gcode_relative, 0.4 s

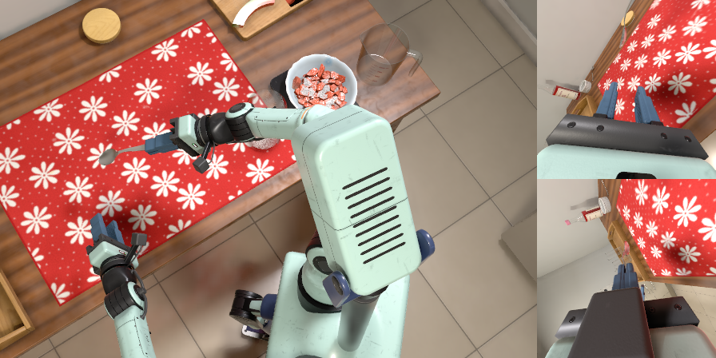R 370 -306 236, 84 25 -48, -49 -1 -87, 2. L 434 -124 187, 47 -75 -48, -68 5 -74, 32. Camera 128 215 1658, -1 -33 -94, -98 -19 8

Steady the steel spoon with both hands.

T1 G91 G1 X-78.8 Y-63.8 Z40.1 A-2.7 B6.8 C-5.6 S0.2
T2 G91 G1 X-1.5 Y4.0 Z1.0 A1.3 B0.5 C1.1 S32.4
